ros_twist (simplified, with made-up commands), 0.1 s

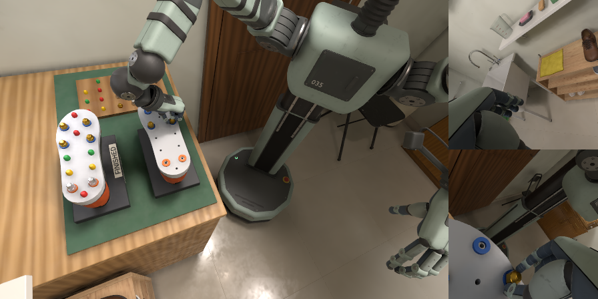R 381 -392 189, 1 0 -100, -76 65 0, 9, tips 13 25 105, 13 56 106, 6 38 53, -8 36 47. L 546 137 379, 0 0 -100, -100 0 0, 81, tips 13 10 103, 18 -89 104, 3 -89 105, -11 -90 102. Base. Camera 750 -158 737, -53 -8 -84, -38 91 15

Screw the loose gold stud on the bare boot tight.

right_twist: {linear: {x: 0.000, y: 0.000, z: 0.000}, angular: {x: 0.00, y: 0.00, z: 0.00}}
right_gripper: {position: 0.017}
right_thumb: {thumb_x: 0.000, thumb_y: 0.000, thumb_z: 0.000}
right_index: {index_x: 0.000, index_y: 0.000, index_z: 0.000}
right_middle: {middle_x: 0.000, middle_y: -0.010, middle_z: 0.017}
right_ring: {ring_x: 0.000, ring_y: -0.006, ring_z: 0.022}
left_twist: {linear: {x: -0.003, y: -0.004, z: 0.002}, angular: {x: 0.00, y: 0.00, z: 0.00}}
left_gripper: {position: 0.081}
left_thumb: {thumb_x: 0.000, thumb_y: 0.000, thumb_z: 0.000}
left_index: {index_x: 0.000, index_y: 0.000, index_z: 0.000}
left_middle: {middle_x: 0.000, middle_y: 0.000, middle_z: 0.000}
left_ring: {ring_x: 0.000, ring_y: 0.000, ring_z: 0.000}
cmd_vel: {linear: {x: 0.000, y: 0.000}, angular: {z: 0.00}}
